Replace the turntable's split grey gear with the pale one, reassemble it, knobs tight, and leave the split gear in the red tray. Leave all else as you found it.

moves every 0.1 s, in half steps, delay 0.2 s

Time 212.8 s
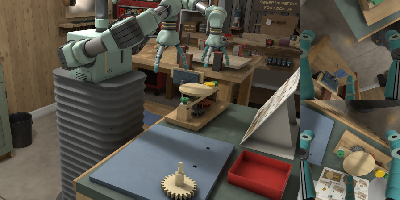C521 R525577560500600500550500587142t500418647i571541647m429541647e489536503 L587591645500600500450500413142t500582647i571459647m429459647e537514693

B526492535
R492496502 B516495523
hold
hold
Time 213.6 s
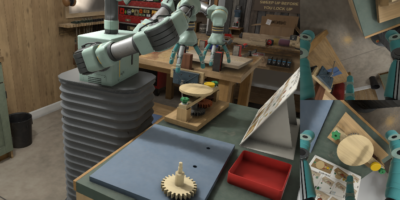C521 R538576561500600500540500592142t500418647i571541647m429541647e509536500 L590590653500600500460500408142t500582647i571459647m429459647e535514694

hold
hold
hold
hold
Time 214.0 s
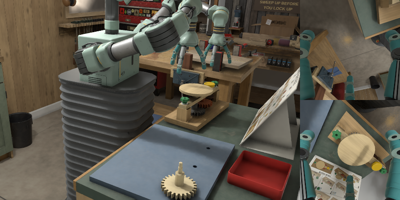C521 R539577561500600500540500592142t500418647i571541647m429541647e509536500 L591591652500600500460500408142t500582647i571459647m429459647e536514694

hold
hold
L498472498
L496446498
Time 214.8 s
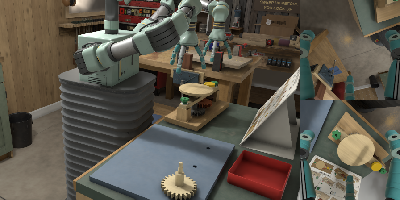C521 R539576561500600500540500592142t500418647i571541647m429541647e509536500 L591582653500600500460500408142t500582647i571459647m429459647e533511692

hold
hold
hold
hold
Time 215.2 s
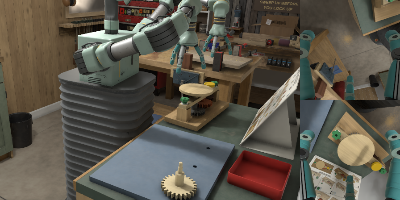C521 R539576561500600500540500592142t500418647i571541647m429541647e509536500 L591579653500600500460500408142t500582647i571459647m429459647e532509692

hold
hold
L494494498
hold
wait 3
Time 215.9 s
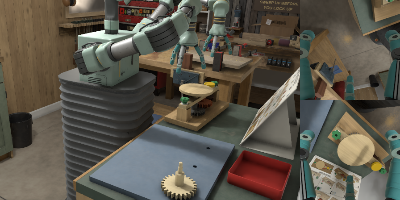C521 R539576561500600500540500592142t500418647i571541647m429541647e509536500 L590579653500600500460500408142t500582647i571459647m429459647e532509692

hold
L496494502500498498500
L496492506498496498500
L494488512496494498500
L492486518494492498500
L490482524494490496500
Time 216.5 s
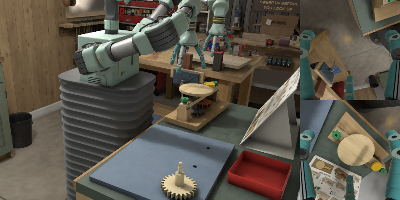C521 R539576561500600500540500592142t500418647i571541647m429541647e509536500 L590578653500600499462499408142t500582647i571459647m429459647e531509693

L489480528492488496500
L487478532490486494500
L485476536488484494500
L483476540486484494500e465510539
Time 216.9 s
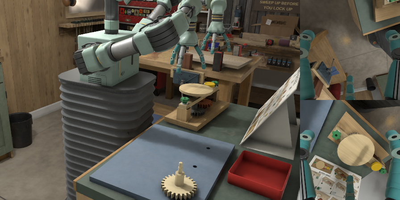C521 R539576561500600500540500592142t500418647i571541647m429541647e509536500 L589575658503600495467496406142t500582647i571459647m429459647e527510698

L481476542484482496500
L481478544482480496500
L479480544480480496500
L477482544478478496500
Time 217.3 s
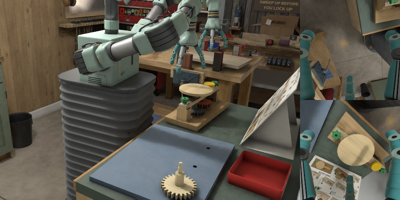C521 R539576561500600500540500592142t500418647i571541647m429541647e509536500 L587572664506599486477488403142t500582647i571459647m429459647e520513706

L475486543476480496500
L475488539474480497500
L475492535472482497500
L475496529470482499500
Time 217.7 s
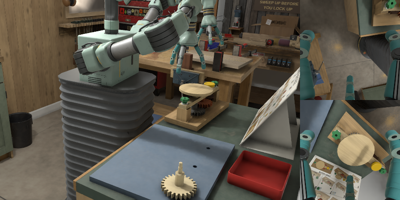C521 R539576561500600500540500592142t500418647i571541647m429541647e509536500 L584570671511596474488475404142t500582647i571459647m429459647e513520715

L474500523468484501500
L476502514466486501500
L480502506466488501500
L482504496464492501500e491580538
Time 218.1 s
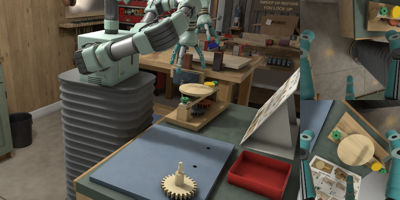C521 R539576561500600500540500592142t500418647i571541647m429541647e509536500 L580570675515590459497459409142t500582647i571459647m429459647e507530724

L484504488464494503500e501586534
L486504478464498503500e513588528
L489500468466502505500e518588522
L491496458468504503500e530584513
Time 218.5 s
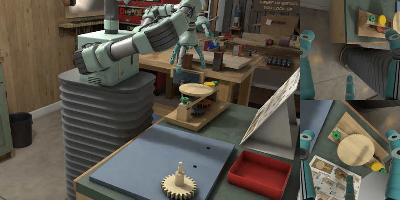C521 R539576561500600500540500592142t500418647i571541647m429541647e509536500 L578570674516580442501441419142t500582647i571459647m429459647e505543730

L493492450468508503500e538582507
L495490444470510505500e548576499
L497490436474514505500e560570491
L497488430478516504500e566562485
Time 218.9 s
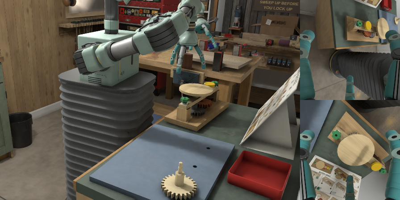C521 R539576561500600500540500592142t500418647i571541647m429541647e509536500 L577569666513568428500427431142t500582647i571459647m429459647e509556732

L496484424482520504500e572554479
L494478420484520502500
L492472418488522500500
Re502500504 L490468416492522500500e575518462
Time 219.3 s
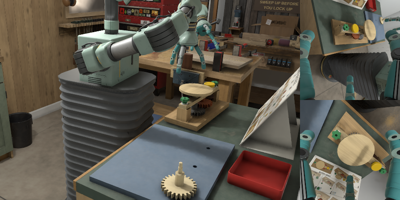C521 R539576561500600500540500592142t500418647i571541647m429541647e509536500 L577567655504560420495420440142t500582647i571459647m429459647e519565729

L490476414500524500500e579506452
L494500412514526500500e583494446
L500528410528528499500e593480434
L504546418538528497500e587474432
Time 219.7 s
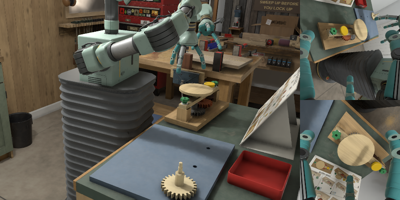C521 R539576561500600500540500592142t500418647i571541647m429541647e509536500 L576565641493559419488419442142t500582647i571459647m429459647e532567723

L505550428544526495500e579460430
L503546438548522493500e571456431
L503540448548520489500e561444431
L503532458548516487500e553444433
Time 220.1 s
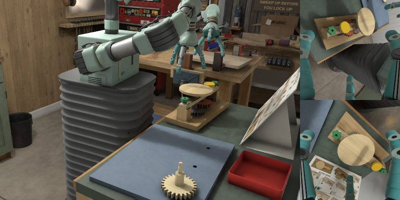C521 R539576561500600500540500592142t500418647i571541647m429541647e509536500 L577574629482577439476437426142t500582647i571459647m429459647e545562712

L505524468548514487500e543442437
L506518476546510485500e535438439
L508512482544508485500e527434441
L508506488542506485500e521438446
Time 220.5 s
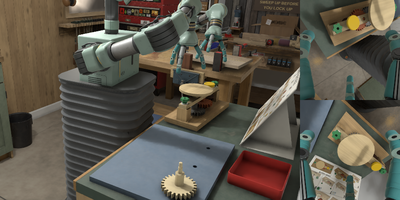C521 R539576561500600500540500592142t500418647i571541647m429541647e509536500 L578579624484590460467457416142t500582647i571459647m429459647e552553702

L508500494538506485500e515440450
L508496498534504485500e511448456
L508494502532502485500e507450460
L508492504528500485500e503454464
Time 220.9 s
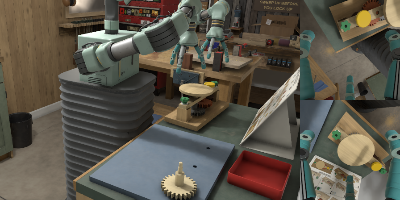C521 R539576561500600500540500592142t500418647i571541647m429541647e509536500 L580580624490598481461479410142t500582647i571459647m429459647e555543695

L506490504524500488500
L504490504520500490500
L502490504516500492500
L502492504
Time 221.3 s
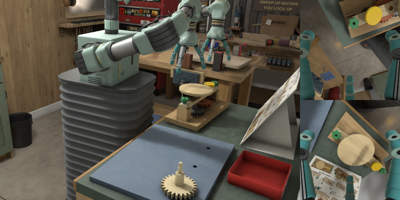C521 R539576561500600500540500592142t500418647i571541647m429541647e509536500 L582579625497600495460494409142t500582647i571459647m429459647e555536690

L500494502506500496500
hold
hold
hold
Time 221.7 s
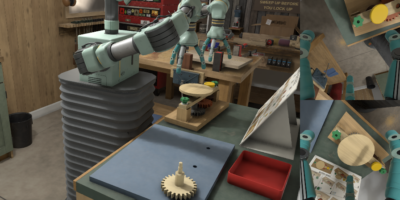C521 R539576561500600500540500592142t500418647i571541647m429541647e509536500 L583579626500600499460499408142t500582647i571459647m429459647e554534689

Rt500499500
Rt500494497i506503497m494503497
Rt500484490i514508491m486508491
Rt500478484i521512485m479512485
Rt500480484i519511485m481511485
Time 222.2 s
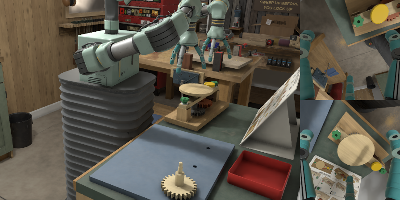C521 R539576561500600500540500592142t500411643i576544644m424544644e509536500 L583579626500600500460500408142t500582647i571459647m429459647e555534689

hold
hold
hold
hold
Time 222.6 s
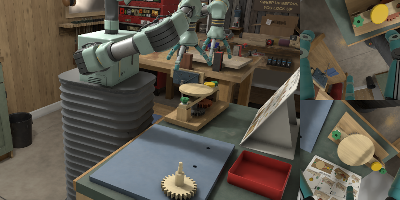C521 R539576561500600500540500592142t500391627i595555629m405555629e509536500 L583579626500600500460500408142t500582647i571459647m429459647e555534689

R508514506500492500500t500506505i494497504m506497504 L494514502502506500500t500494500i495503500m505503500
R522532512500484500500t500512510i489493508m511494508 L490534506502514500500t500488500i489506500m511506500
R540556521500474500500t500512510i490494508m510494508 L488554508502522500500t500489500i490506500m510506500
R553570525500468500500t500506503i491495506m509495506 L486564510500526500500t500491500i491505500m509505500
R557578529500466498500t500502502i499500500m501500500 L488560510500526500500t500494500i490506500m510506500
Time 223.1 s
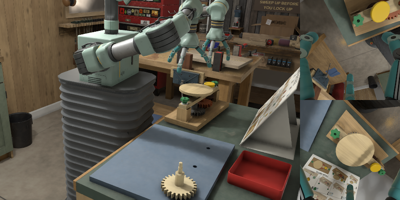C521 R542581562500600500533500594142t500401636i586549636m414550636e512538502 L582583626500600500455500411126t500571647i561465647m439465647e555537690

R555576527500466498500t500501501i499500500m501500500 L488550508500520500500t500495500i490506500m510506500
R546566523500470498500 L490530504500514500500t500495500i491505500m509505500
R536550517500476498500 Lt500493500i490506500m510506500
R522530510 Lt500492500i490506500m510506500
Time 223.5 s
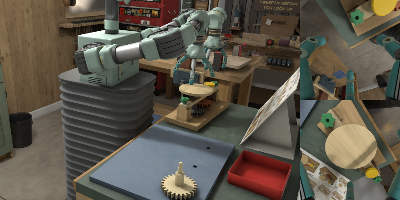C521 R551593567499600500515500599142t500404638i583548637m417549637e517545507 L581592628500600500444500417104t500564647i550471647m450471647e555542693

R508514504 Lt500492500i490506500m510506500
Lt500492500i496502500m504502500
Lt500491500i496502500m504502500
Lt500491500
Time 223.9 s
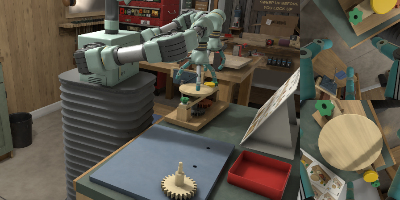C521 R554597568500600500509500600142t500404638i583548637m417549637e519547508 L580593628500600500443500418081t500554647i540477647m460477647e555542693

Lt500501500
Lt500493499i487508497m513508497
Lt500496500i499501500m501501500
R494494498 Lt500490498i492505498m508505498
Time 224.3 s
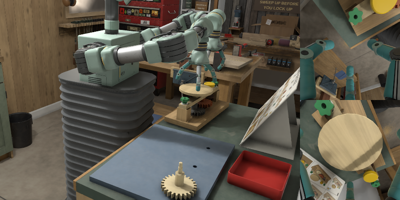C521 R554597568500600500509500600142t500404638i583548637m417549637e519547508 L580593628500600500443500418070t500548647i535480646m465480646e555542693

Lt500499500i506497501m494497501
hold
hold
hold
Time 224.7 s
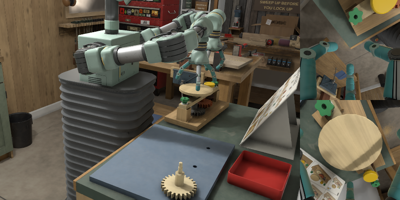C521 R554597568500600500509500600142t500404638i583548637m417549637e519547508 L580593628500600500443500418065t500542646i535480646m465480646e555542693

hold
hold
R498514500502498500500
R498528502
R498538502
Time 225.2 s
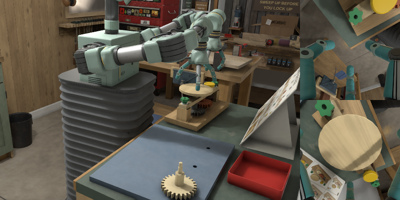C521 R554597568500600500509500600142t500404638i583548637m417549637e519547508 L580593628500600500443500418069t500543647i537479647m463479647e555542693

R498534500
R498522500
hold
hold
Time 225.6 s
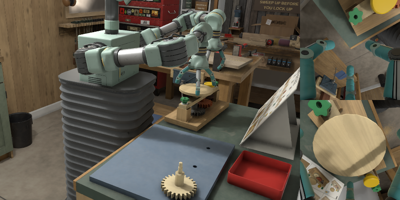C521 R554603569500600500508500600142t500404638i583548637m417549637e520552508 L580593628500600500443500418069t500543647i537479647m463479647e555542693

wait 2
R496500498t500508505i494496505m506496505
Rt500512508i491494508m509494508
Rt500511507i491495507m509494507
R498498498t500509504i490494505m511494505
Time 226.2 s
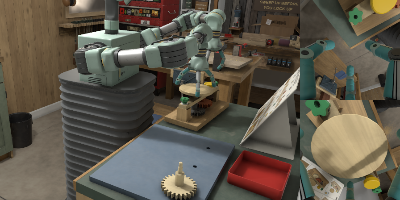C521 R554604569500600500508500600142t500408641i581547640m419547640e520552507 L580593628500600500443500418069t500543647i537479647m463479647e555542693

Rt500508502i489494503m510494503
Rt500506501i497498502m506497502
Rt500501500i491495503m509495503
Rt500512503i472484506m528484506
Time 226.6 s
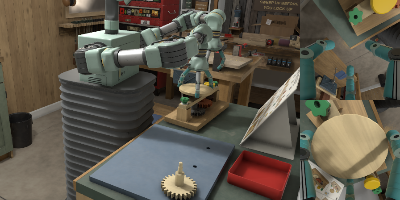C521 R554604568500600500508500600142t500419646i570540645m430540645e520552507 L580593628500600500443500418069t500543647i537479647m463479647e555542693

Rt500527505i453473503m546473503
Rt500533505i449472501m551472501
R496484498t500531505i452474502m548474502 L496500486
R496460496t500528505i455476503m545476502 L491506464
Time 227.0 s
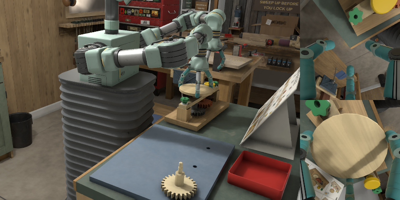C521 R554604569500600500508500600142t500420646i569538646m432538647e520552507 L580593628500600500443500418069t500543647i537479647m463479647e555542693

R498446476t500526505i457477503m543477503 L485512434
R497448438t500524505i459478504m541478504 L480520408
R498468400t500523505i461479504m539479504 L476524390
R495488374t500522505i463480505m537480504 L476526384
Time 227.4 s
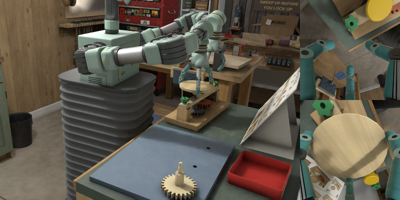C521 R554598566500600500508500600142t500419646i569538646m432538647e518548506 L579595620500600501443500418069t500543647i537479647m463479647e559542686

R497504364t500523505 L478524392
R497512360i464481505m536481504 L480518412
R497514360 L485512440
R497516360498500500500t500524505i463480504m537480504 L489506466
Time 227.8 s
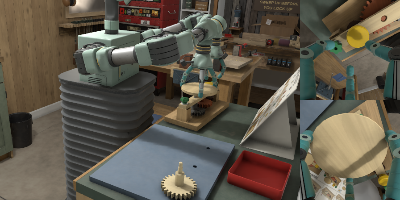C521 R555597545500600501508499600142t500419646i569538647m432538647e508547492 L576599603500600501443501418069t500543647i537479647m463479647e565542672

R497524362
R497536366
R495556374
R496576386
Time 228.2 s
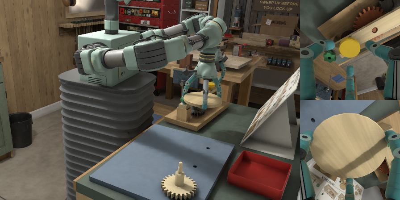C521 R555602522500600500508500600142t500419646i569538647m432538647e498550480 L575600598500600501443500418069t500543647i537479647m463479647e567543668

R496592400
R498596414
R497590434
R497576458
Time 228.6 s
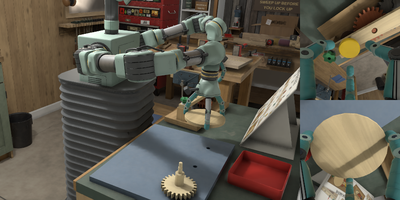C521 R555615505500600501508499600142t500419646i569538647m432538647e492558473 L575600598500600500443500418069t500543647i537479647m463479647e567543668

R498554480
R498530492
hold
hold
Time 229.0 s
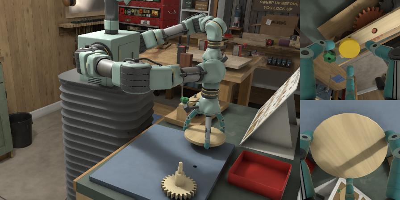C521 R554626499500600500508500600142t500419646i569538647m432538647e490564471 L575600598500600501443500418069t500543647i537479647m463479647e567543668

hold
Ri464479504m536480504
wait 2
L500498502
hold
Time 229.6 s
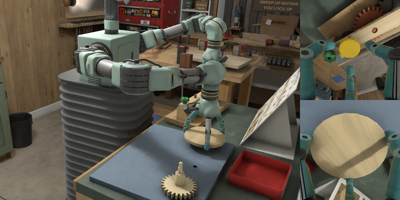C521 R555626499500600500508500600142t500419646i569538647m432538647e490564471 L575600598500600500443500418069t500543647i537479647m463479647e567543668

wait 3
R498496500
hold
hold
Rt500525505m535479504
hold
hold
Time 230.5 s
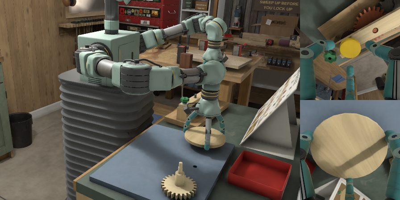C521 R555626499500600500508500600142t500419646i569538647m432538647e490564471 L575600598500600500443500418069t500543647i537479647m463479647e567543668

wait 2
R498500502t500518504i475486505m525486505 L498512500
R498502502500498500500t500505502i493496503m507496503 L498526502498500498500
R496502502500496500500t500499500i501500500m499500500 L498534502
R496498502t500498500i502501500m498501500 L498532502
R496484502t500497500i502501500m498501500 L498522500
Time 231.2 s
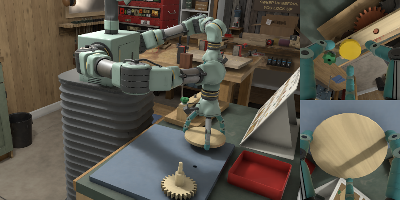C521 R555626499500600500507500600142t500417646i570539646m430538646e490564471 L575603598500600500443500418069t500543647i537479647m463479647e567545669

R498468500t500497499i503502499m497502499
R498460500500502500500t500490494i509506494m490507494
R498464498500504500500t500489492i511508492m489508492
R496476500t500492494
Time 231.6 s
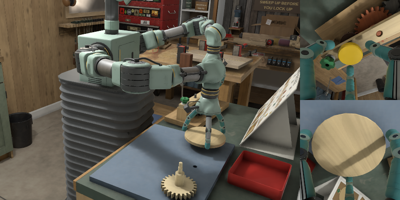C521 R555623499500600500507500600142t500412644i574541645m425541645e490562471 L575606598501600500443500418069t500543647i537479647m463479647e568547669

hold
R498492500
hold
R498496500
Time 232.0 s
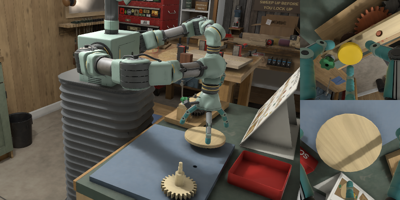C521 R554620499500600500508500600142t500404638i583548638m417547638e490561471 L575606598501600500443500418069t500543647i537479647m463479647e568547669

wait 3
R498498502
hold
hold
R494478516t500509506i491495506m509496506 L498498502t500492500i492504500m508504500
R491458530t500513508i488493508m512494508 Lt500488500i489506500m511506500
R483432552t500512507i488494507 Lt500488500i489506500m511506500
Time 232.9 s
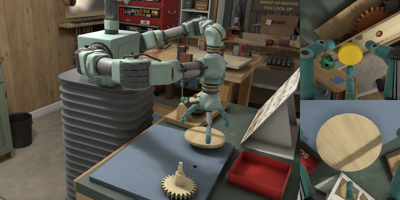C521 R554620499500600500508500600142t500406639i582547639m418547639e490560471 L575606598501600500443500418067t500541647i536480647m464480647e568547669

R477420570t500509504i490495504m510494504 Lt500497499i495502499m505502499
R472416589t500506502i491495502m510494502 Lt500487495i483509493m517510493
R468424603498500500500t500505501i488493501m510494501 Lt500475489i470517483m531518483
R464444615t500505500i489494500m511494500 Lt500468485i463521476m537522476
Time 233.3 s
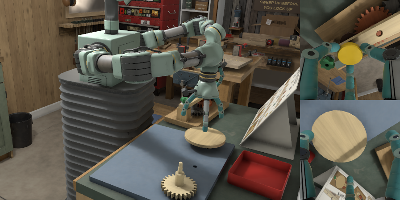C521 R552609509500600500508500600141t500420647i568539646m433539646e491554473 L575606599501600500443500418047t500532646i527484646m473484646e568547669

R462466623t500506500i490494500m510494500 L498494500
R462486623t500510500i490494500m510494500 L498472500t500470485i465520477
R464496617t500510500i490494500m510494500 L502450494
R468500599502500500500t500509500i490494500m510494500 L515454464
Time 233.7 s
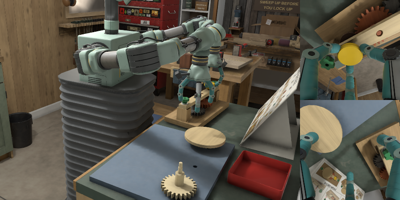C521 R546602528500600499508501600116t500428647i554531647m445532647e497550479 L575606599500600500443500418044t500530645i526485645m473484646e567546669

R474500577t500508500i490494500m510494500 L531474429
R483500546t500509500i490494500m510494500 L542510399
R490498522t500509500i490494500m510494500 L548538385
Rt500510500i490494500m510494500 L548562385500500500500
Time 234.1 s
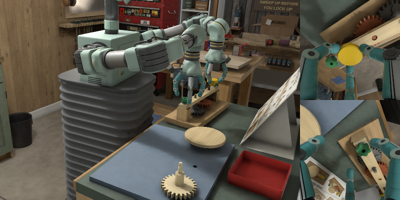C521 R542602542500600499508501600089t500440647i542524647m457524647e503551484 L580601590500600500443500418044t500530645i526485645m473484646e568543660

Rt500510500i489494500m511494500 L546578393500500500500
Rt500509500i494497500m509495500 L544590399
Rt500511500i495497500m505497500 L542596405
Rt500512500i497498500m503498500 L538598411
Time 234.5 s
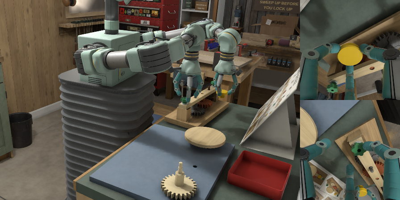C521 R542602543500600500508500600063t500452647i531518647m469518647e504551485 L588612572499600500443500418044t500530645i526485645m473484646e571550641

R498498500t500512500 L534594421
Rt500504499i493496498m507496498 L523584444
Rt500512496i482490493m518490493 L513568468
Rt500503500i501500500m499501500 L506544486t500471486i465520478m536524476
